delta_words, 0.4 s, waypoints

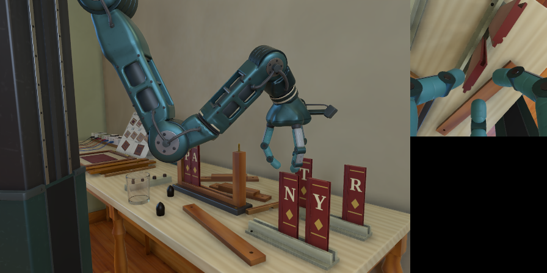R 196 152 655, 4 100 3, -77 6 -64, 36, tips 0 -26 153, 23 13 153, -22 13 152. Base. Camera 364, 0 13 99, 100 2 0

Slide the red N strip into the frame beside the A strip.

R down 68 away 1 tipaway 0 close 1t500501500i500500500m500500500 B500500500
